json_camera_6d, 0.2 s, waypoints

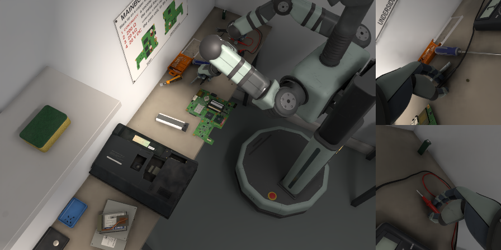R 255 -429 1612, 4 48 87, 52 -75 39, 19, tips 13 23 104, 20 55 105, 6 55 105, -8 33 55. L 86 -223 1505, 3 48 88, 82 49 -30, 19, tips 12 -24 104, 20 -56 105, 5 -56 105, -9 -34 56. Base. Camera 1971, -4 -49 -87
{"right": {"position": [0.255, -0.429, 1.612], "rotation": [-0.850, -0.443, 0.283, 0.525, -0.755, 0.394], "gripper": 0.019, "thumb": [0.013, 0.023, 0.104], "index": [0.020, 0.055, 0.105], "middle": [0.006, 0.055, 0.105], "ring": [-0.008, 0.033, 0.055]}, "left": {"position": [0.086, -0.223, 1.505], "rotation": [0.576, -0.726, 0.375, 0.817, 0.492, -0.301], "gripper": 0.019, "thumb": [0.012, -0.024, 0.104], "index": [0.020, -0.056, 0.105], "middle": [0.005, -0.056, 0.105], "ring": [-0.009, -0.034, 0.056]}, "base": [0.000, 0.000, 0.000]}

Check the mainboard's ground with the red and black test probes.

{"right": {"position": [0.255, -0.427, 1.614], "rotation": [-0.851, -0.439, 0.289, 0.524, -0.753, 0.398], "gripper": 0.011, "thumb": [0.013, 0.027, 0.104], "index": [0.020, 0.050, 0.105], "middle": [0.006, 0.050, 0.105], "ring": [-0.008, 0.033, 0.056]}, "left": {"position": [0.086, -0.222, 1.507], "rotation": [0.576, -0.726, 0.377, 0.817, 0.490, -0.304], "gripper": 0.013, "thumb": [0.012, -0.027, 0.104], "index": [0.020, -0.052, 0.105], "middle": [0.005, -0.052, 0.105], "ring": [-0.009, -0.034, 0.056]}, "base": [0.000, 0.000, 0.000]}
